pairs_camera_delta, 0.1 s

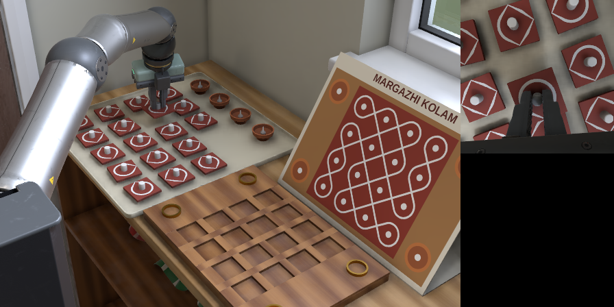R -171 -121 1587, -8 68 73, 93 -21 29, 12. Camera 851, 0 -83 -56

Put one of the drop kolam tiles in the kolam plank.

position x=+37 y=+9 z=-51 rotation rx=+0.0 ry=-0.1 rz=+0.0 grip=-12
